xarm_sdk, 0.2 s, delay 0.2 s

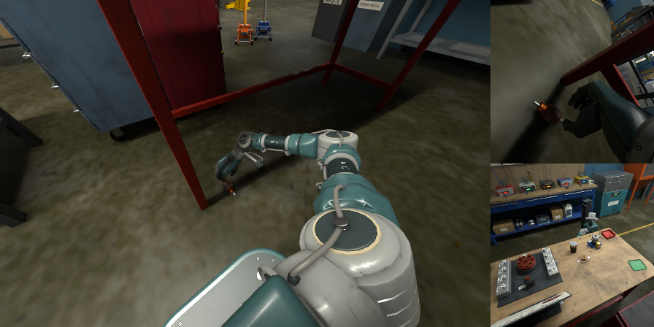R 520 -263 109, 19 0 -98, 1 100 0, 30, tips 15 24 124, 21 69 125, 4 70 125, -12 70 121, -28 73 110. Base. Head -38 50. Camera 112 -50 753, 50 -39 -77, -62 -79 0
arm.set_servo_cartesian([520.3, -262.7, 109.0, 179.7, 11.2, 179.1])
arm.set_gripper_position(269)
arm.move_thumb(14.9, 24.3, 124.0)
arm.move_index(20.9, 69.4, 125.0)
arm.move_middle(3.6, 70.0, 125.3)
arm.move_ring(-12.2, 70.1, 121.5)
arm.move_little(-27.9, 72.5, 109.6)
base.move(0.0, 0.0, 0.0)
head.move(-38.0, 50.1)

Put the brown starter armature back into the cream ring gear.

arm.set_servo_cartesian([512.2, -259.4, 86.9, 180.0, 11.5, 179.6])
arm.set_gripper_position(533)
arm.move_thumb(14.9, 6.4, 124.0)
arm.move_index(20.9, 86.5, 125.1)
arm.move_middle(3.6, 87.1, 125.4)
arm.move_ring(-12.2, 87.2, 121.5)
arm.move_little(-27.9, 89.7, 108.6)
base.move(0.1, 0.0, 0.0)
head.move(-37.9, 50.0)
